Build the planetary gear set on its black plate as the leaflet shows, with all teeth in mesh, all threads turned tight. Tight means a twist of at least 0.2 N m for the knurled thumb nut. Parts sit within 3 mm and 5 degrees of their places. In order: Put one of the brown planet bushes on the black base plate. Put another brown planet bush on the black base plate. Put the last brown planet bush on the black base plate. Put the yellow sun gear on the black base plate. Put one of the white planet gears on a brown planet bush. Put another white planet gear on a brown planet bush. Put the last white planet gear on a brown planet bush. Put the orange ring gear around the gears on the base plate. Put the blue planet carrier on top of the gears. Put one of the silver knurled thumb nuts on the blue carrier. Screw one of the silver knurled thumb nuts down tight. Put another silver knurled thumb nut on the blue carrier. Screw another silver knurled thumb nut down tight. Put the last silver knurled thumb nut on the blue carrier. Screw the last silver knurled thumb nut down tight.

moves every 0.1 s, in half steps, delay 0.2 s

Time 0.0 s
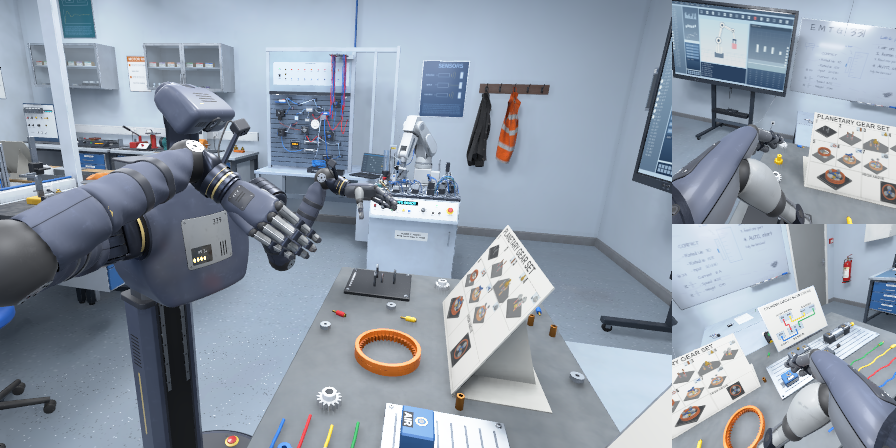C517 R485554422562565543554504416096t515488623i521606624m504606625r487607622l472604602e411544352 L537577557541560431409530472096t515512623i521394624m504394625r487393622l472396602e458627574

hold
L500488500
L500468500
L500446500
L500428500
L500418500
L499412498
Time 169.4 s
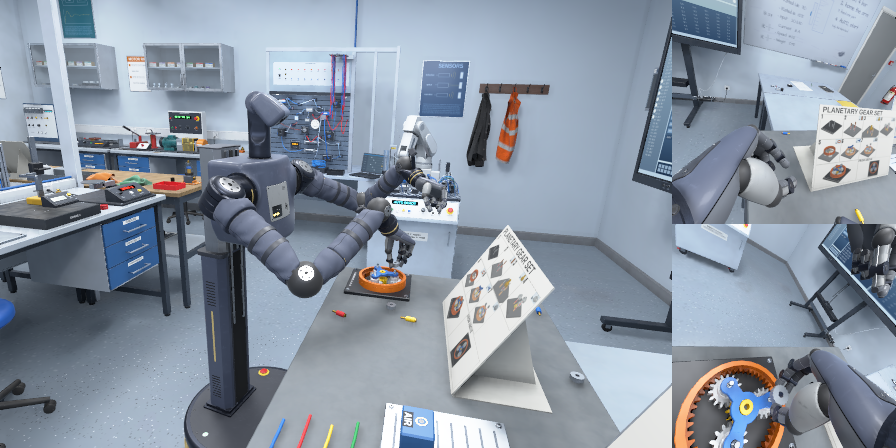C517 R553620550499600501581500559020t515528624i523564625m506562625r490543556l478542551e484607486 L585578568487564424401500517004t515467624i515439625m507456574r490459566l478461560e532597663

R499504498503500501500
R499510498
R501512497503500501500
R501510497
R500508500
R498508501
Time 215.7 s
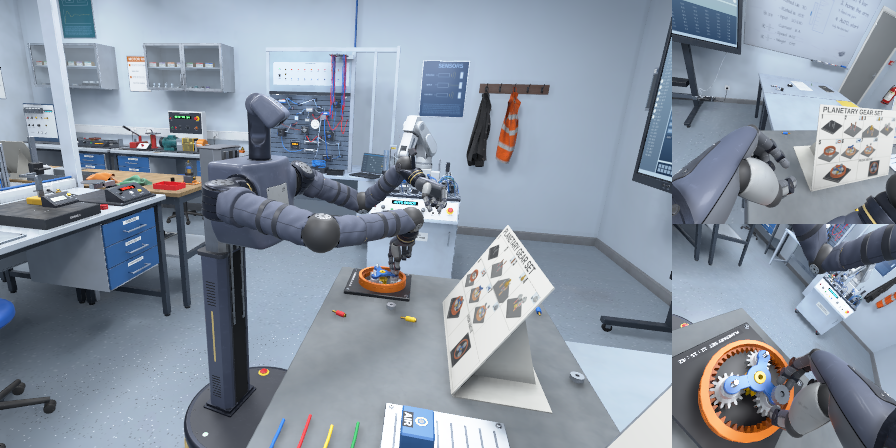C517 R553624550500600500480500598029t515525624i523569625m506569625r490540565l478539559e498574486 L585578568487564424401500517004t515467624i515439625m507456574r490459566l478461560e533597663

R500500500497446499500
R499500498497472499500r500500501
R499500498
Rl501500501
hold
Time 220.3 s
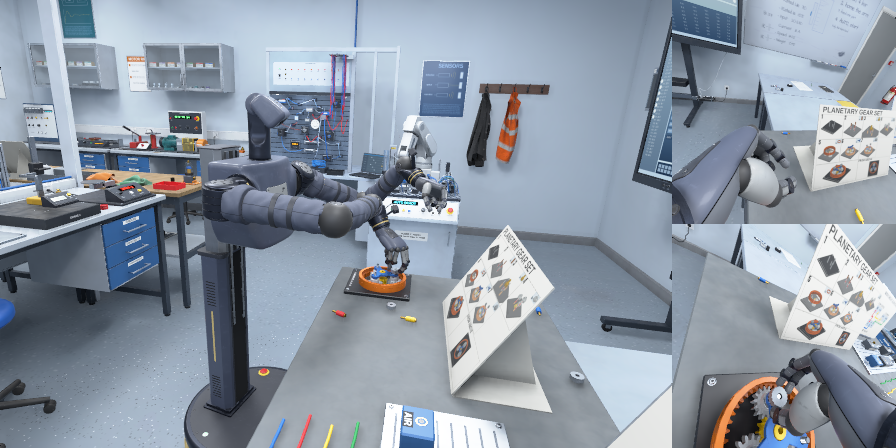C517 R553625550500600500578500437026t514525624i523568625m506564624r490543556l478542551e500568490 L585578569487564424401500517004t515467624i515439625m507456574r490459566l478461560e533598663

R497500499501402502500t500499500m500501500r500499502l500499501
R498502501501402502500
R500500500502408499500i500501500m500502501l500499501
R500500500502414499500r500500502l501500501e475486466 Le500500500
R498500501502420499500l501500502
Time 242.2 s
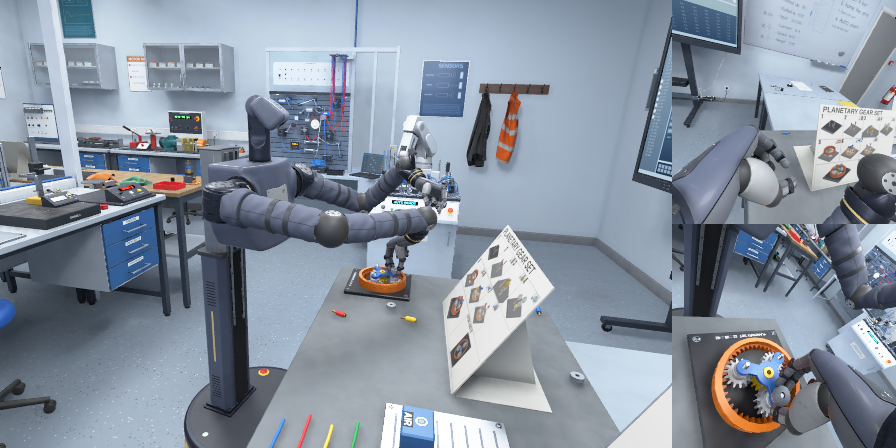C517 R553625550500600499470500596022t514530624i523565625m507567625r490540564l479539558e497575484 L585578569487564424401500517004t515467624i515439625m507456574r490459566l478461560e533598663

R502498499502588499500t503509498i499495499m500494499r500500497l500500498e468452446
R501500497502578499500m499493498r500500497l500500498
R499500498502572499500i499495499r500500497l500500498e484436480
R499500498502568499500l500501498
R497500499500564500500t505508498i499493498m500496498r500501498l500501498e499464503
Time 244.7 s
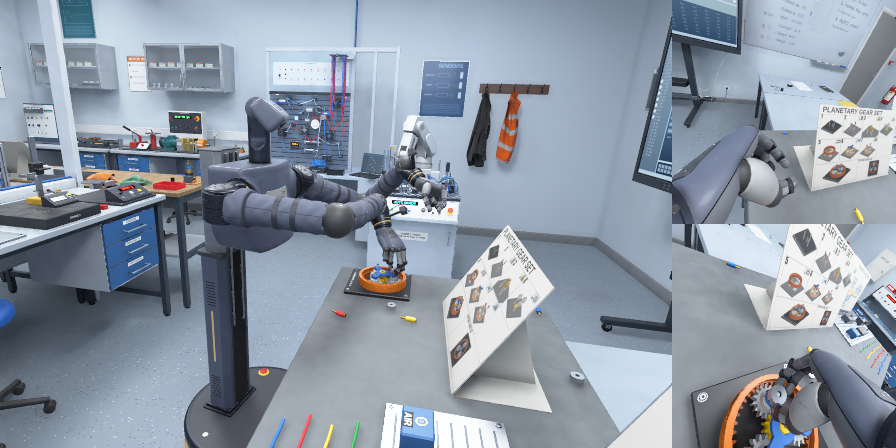C517 R552625550500600500544500410019t514529624i524565625m506561624r490543556l478542551e504572502 L585578568487564424401500517004t515467624i515439625m507456574r490459566l478461560e534598663

hold
hold
Ri498493498
hold
R500500500
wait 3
R504500499500494500500t504507499i499496499m500499500
R508500499500486500500t501501500i500499500m500499500
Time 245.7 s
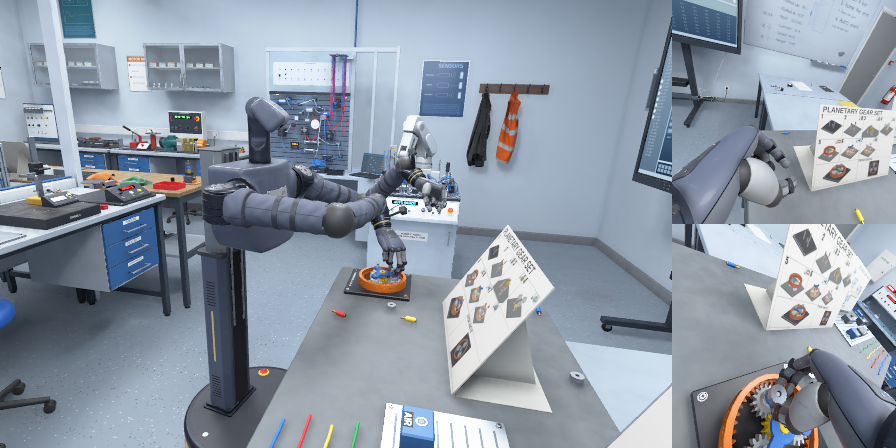C517 R552625550500600500544500410019t515530624i524565625m506561623r490543556l478542551e504572502 L585578568487564424401500517004t515467624i515439625m507456574r490459566l478461560e534598663

R506500500500474500500t500499500i500501500m500501500
R504502501500458500500t501498500i500503500m500503500
R504502501500430500500t501498500i500504500m500504500
R500502500501408502500i500502500e474480422
R497500499501400502500t500500499i500499500
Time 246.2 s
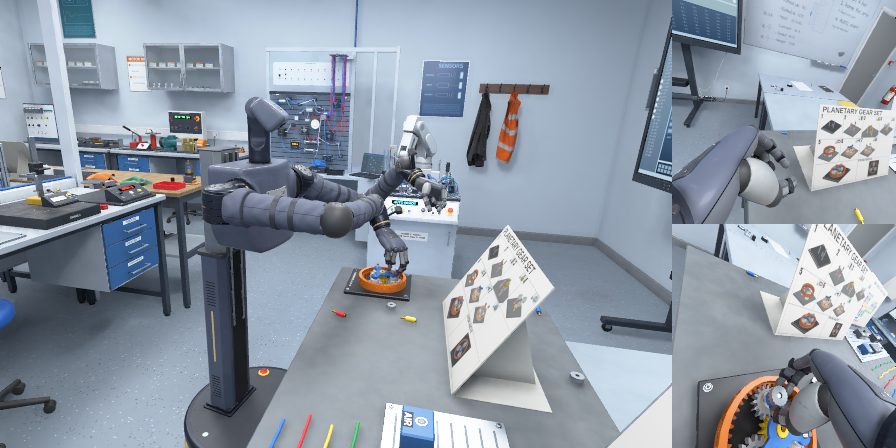C517 R553625550500600500567500426024t514526625i524567625m506563624r490543556l478542551e502570494 L585578568487564424401500517004t515467624i515439625m507456574r490459566l478461560e534598663

R497500497500398500500t500500499i500499500
R497500499500398500500m500502500r500499502l500499501e457496422
R498500501500398500500t500499500i500501500m500503501r501497503l501498505
R498500501502408499500r500498506l500499503e468490454 Le500498500
R500500500502420499500
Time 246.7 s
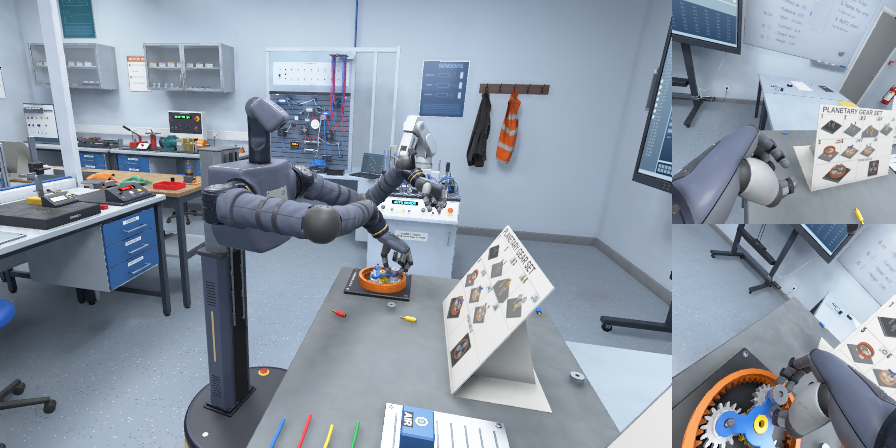C517 R553625550500600499599500512027t515525624i524568625m506566624r490542557l478542551e491567474 L585578568487564424401500517004t515467624i515439625m507456574r490459566l478461560e533598663

R502498499502428499500l500500502
R500500500503438501500r500500502
R500500500503454501500e499508496
R500500500502476499500m500501500l501500501
Rr500500502l501500501
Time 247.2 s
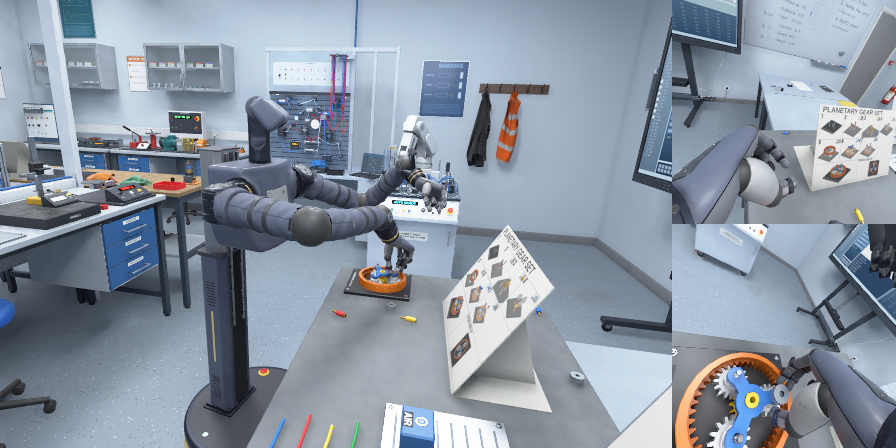C517 R553625550500600500569500573029t515525624i524568625m506568625r490541563l478541556e488567470 L585578568487564424401500517004t515467624i515439625m507456574r490459566l478461560e533598663

Ri500501500l500500501
Rr500500502l500500502
R500500500500502500500t500504501i500497501m500496501r500500502l501499503
R500500500500506500500
R500500500500516500500t500504500i500495500m500495500
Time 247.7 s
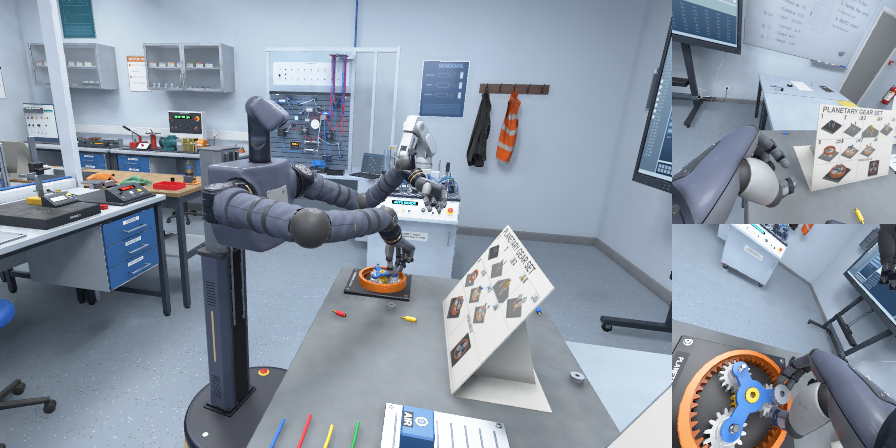C517 R553625550500600501564499577028t515525624i524569625m506568625r490540566l478540559e488567470 L585578568487564424401500517004t515467624i515439625m507456574r490459566l478461560e533598663

R499500498498532501500i500498499m500499499
R497500499498548501500t501505498i499497498m500498498r500500498l500500499
R497500499500566500500t501510497i499495498m500495498r500500497l500500497e509494512
R499500498502578499500t501511497i499493499m500494498
R500498500502588499500i499493499m500494498r500500497l501500497
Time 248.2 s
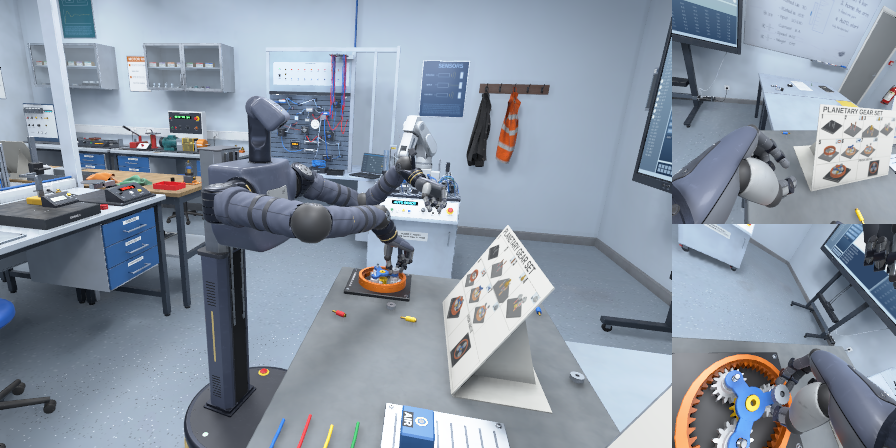C517 R553625550500600500588500548021t514530624i524566625m506566625r490540565l479540559e489565471 L585578569487564424401500517004t515467624i515439625m507456574r490459566l478461560e533598663

R501498502500598500500t503509498r500500497
R501498502500602500500t505509498i498492498l501500498e542498570
R501498504500602500500t506511498i499491498m500497500r500500497l500500498
R500498506500602500500
R501498508500602500500t509511497i499495498r500501497l500500498e537514591
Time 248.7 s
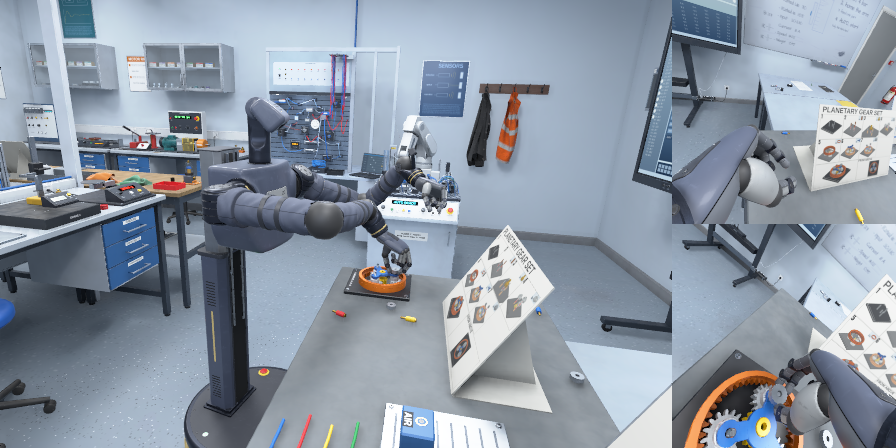C517 R553625549500600501591500460016t510531623i524564625m506560623r490540561l479540555e498566485 L585578568487564424401500517004t515467624i515439625m507456574r490459566l478461560e534598663

R503498508500586500500t512508499r500501497l500501498e525514576
R503498509500564500500t509506499i499496499m500499500l500501498e517514560
R505500509501536502500t509505500i500497500m500500501r500501499
R505500502501514502500t507504500i500497500r500502500
Rt508503500m500501500r500501501l500500501
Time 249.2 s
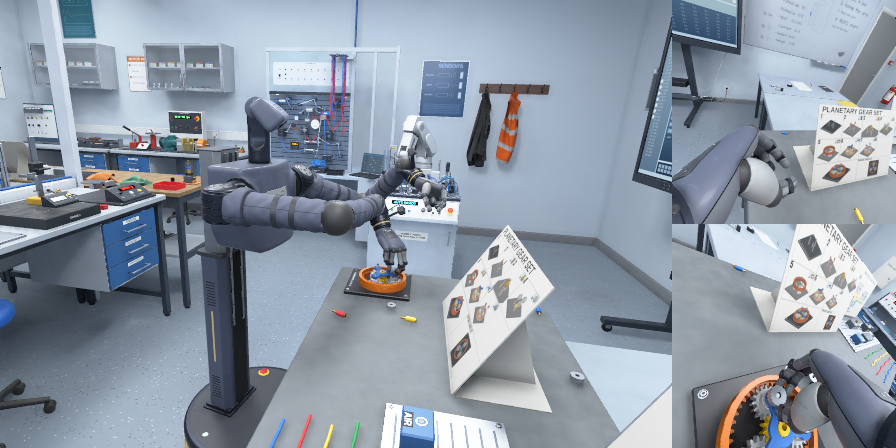C517 R552625550500600500545500411015t507532623i524564625m506560624r490541557l478541552e504570502 L585578568487564424401500517004t515467624i515439625m507456574r490459566l478461560e534598663

Rt508503500i499498500r500500502l500500502
R501500502500500500500t508502500r500499503l501499503
Rr500499503l501499503
Ri500498499r500499503
Rl500500502
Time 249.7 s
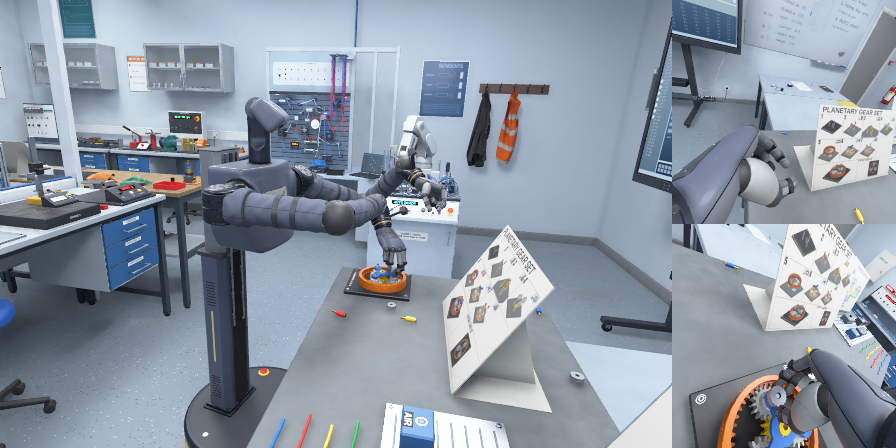C517 R552625550501600499544499410018t508530624i524564626m506561624r490541560l479540555e504570502 L585578568487564424401500517004t515467624i515439625m507456574r490459566l478461560e534598663

R500500500500500500500
hold
hold
hold
hold
R504500501501494502500t502503500i500499500
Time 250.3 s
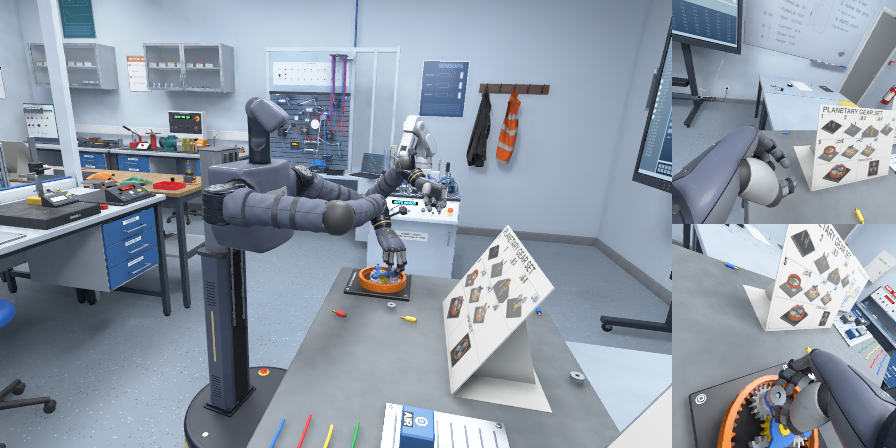C517 R552625550501600499544499410019t511528624i524564625m506561624r490541562l479540557e504570502 L585578568487564424401500517004t515467624i515439625m507456574r490459566l478461560e534598663

R505502502501486502500t500501500i500499500
R505502502503474501500t500499500i500502500m500501500
R503502501501458502500t500498500i500503500m500503500
R500500500500434500500t501496500i500505500m500504500
R500500500500412500500i500504500m500504500e473478425
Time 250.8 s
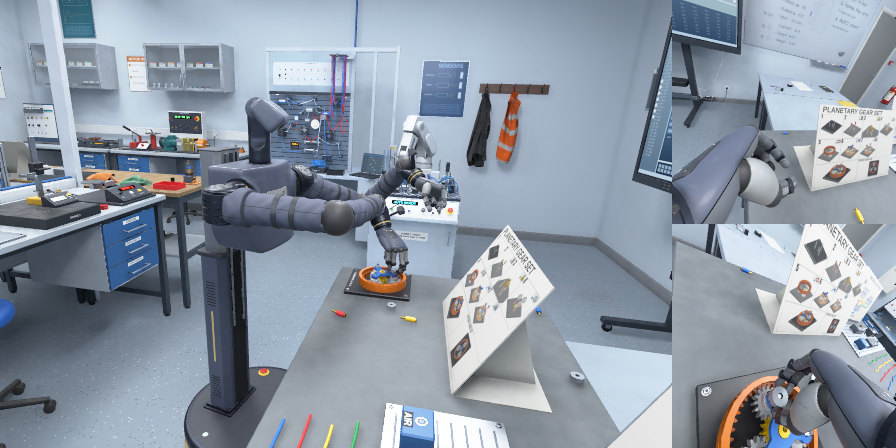C517 R553625550500600500561500421023t510526625i524565626m506562625r490541562l479540557e503569498 L585578568487564424401500517004t515467624i515439625m507456574r490459566l478461560e534598663

R497500499500404500500
R497500499500402500500t501499500m500503500r500500501
R497502499500402500500t502500500r500500502l500500502e457496424
R498502501500404500500t503501500m500502501
R498502501501410502500r500500502
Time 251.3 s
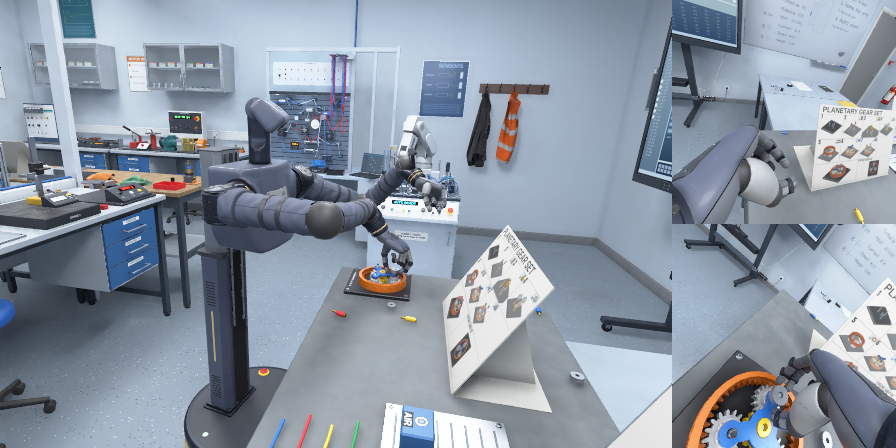C517 R553625550500600500600500498030t513523625i524569626m506568625r490541563l479540557e494566478 L585578568487564424401500517004t515467624i515439625m507456574r490459566l478461560e534599663

R499502498503418501500m500501500l500499501e475488466
R501500497502424499500
R501498497502428499500
R500500500501430502500r500500501
R502502499500428500500e507534508
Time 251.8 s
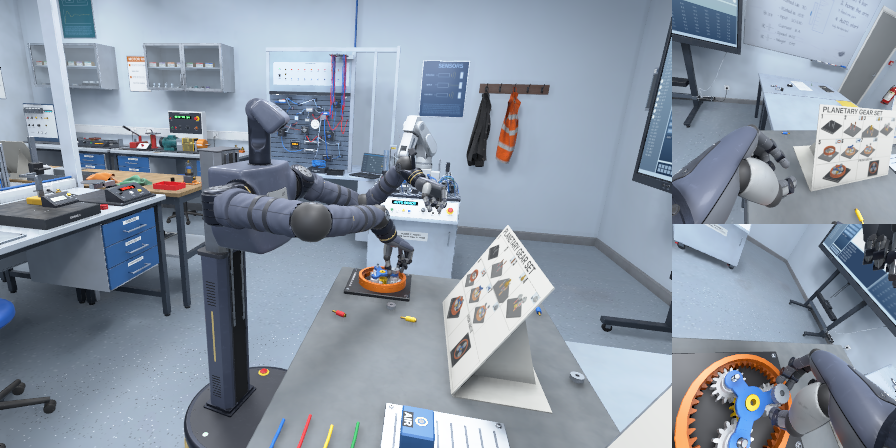C517 R553625550500600500573500569030t514524625i524569626m506569625r490541565l478539559e488565470 L585578568487564424401500517004t515467624i515439625m507456574r490459566l478461560e534599663

R502500499500426500500
R500500500500424500500e522536532
R498502501500414500500
R501500502500406500500
R501500502500402500500e546508585
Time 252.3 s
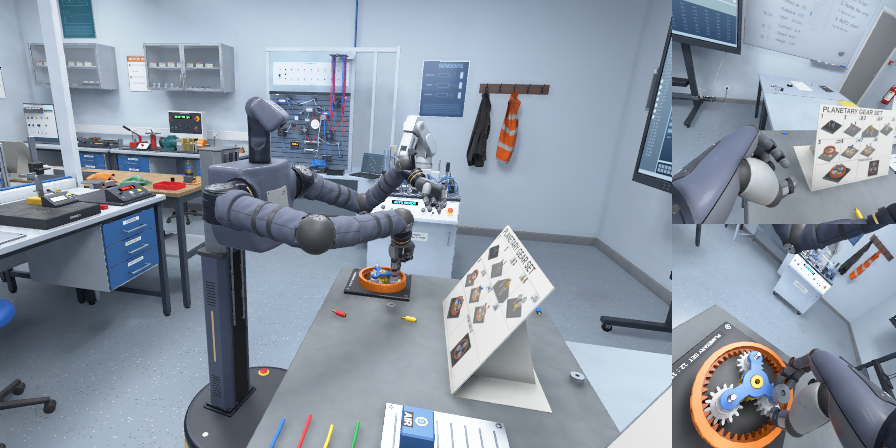C517 R553625550500600500508500600031t514524625i524570626m506569625r490541566l478539559e493575477 L585578568487564424401500517004t515467624i515439625m507456574r490459566l478461560e534598663

R500500500498406501500
R500498500497424499500t501500500
R495498498498446501500
R493498492498472501500i502498500
Ri502499500
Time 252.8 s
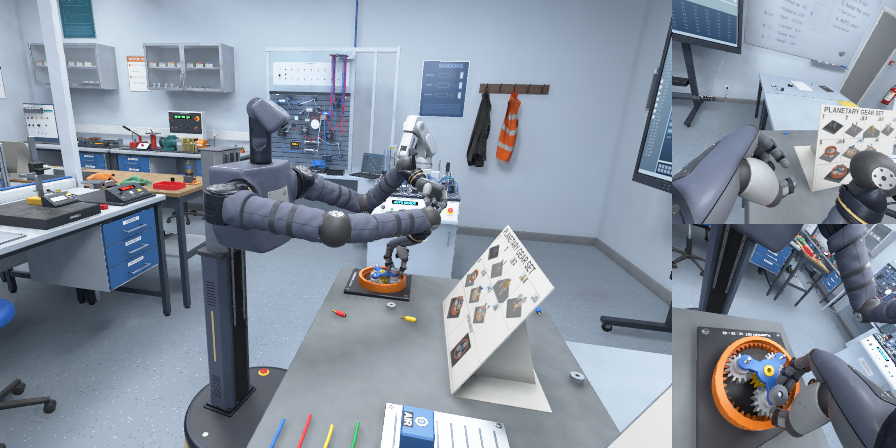C517 R554625552500600502437499578031t515524625i522570626m506569625r490541566l478539559e503576499 L586578569487564424401500517004t515467624i515439625m507456574r490459566l478461560e534598663

R497500491497498499500
hold
Rt500506500i500494500m500496501
R501500502497506499500m500496500
R500500500499512498500t500505500i500494500m500495500
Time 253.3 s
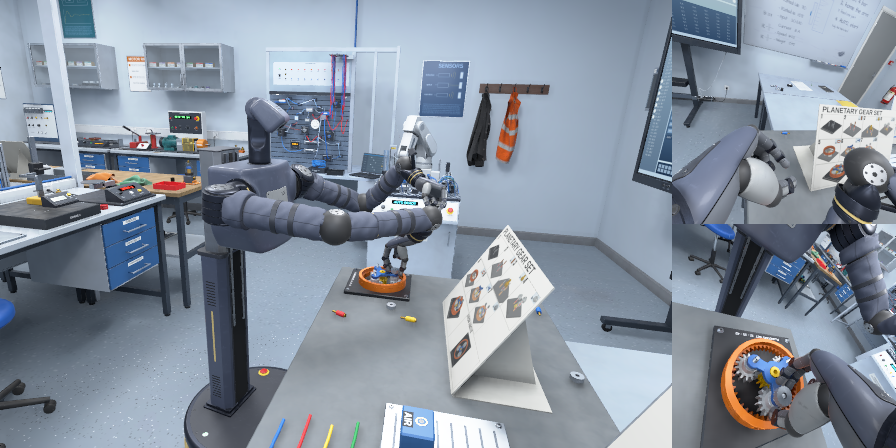C517 R553625550500600501434499575028t515525625i524568626m506568625r490541566l478539559e503575500 L585578568487564424401500517004t515467624i515439625m507456574r490459566l478461560e534598663

R499502498500524500500t499500500i500494500m500499500
R499502498500540500500t501507498i499496499m500496499e485502454
R502502499500562500500t502520494i498492497m500491496r500500497l501501498
R504502499502580499500t504530489i497488495m499485494e464496417
R504502499501588497500t504530488i497486495m499484493l501501497
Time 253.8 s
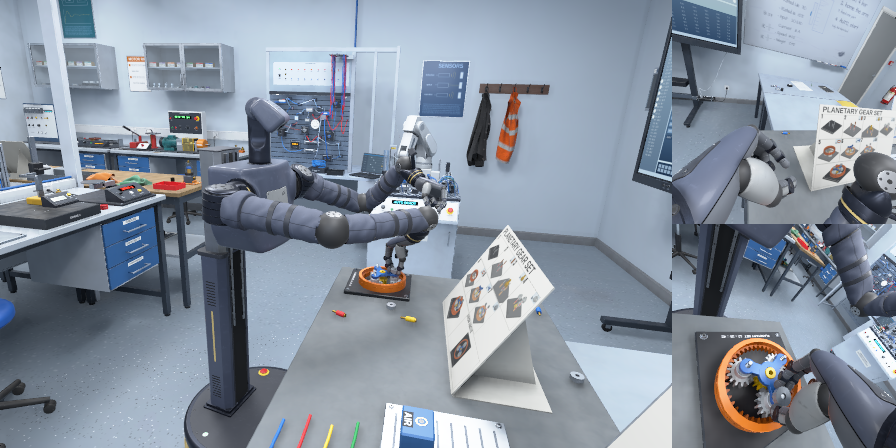C517 R553625550500600499461500592019t514530624i524562625m506566626r490541565l479539559e499576489 L585578569487564424401500517004t515467624i515439625m507456574r490459566l478461560e534598663

R504500499501590497500t507529488r500500497
R504500499502590499500i497486495l500500498
R506500498501586497500t513528489m499483492r499500497l500500498e472442457 Le500498500
R508500497501570497500t514528489m499482492r499500497l500500498
R511500494501550497500e490452489
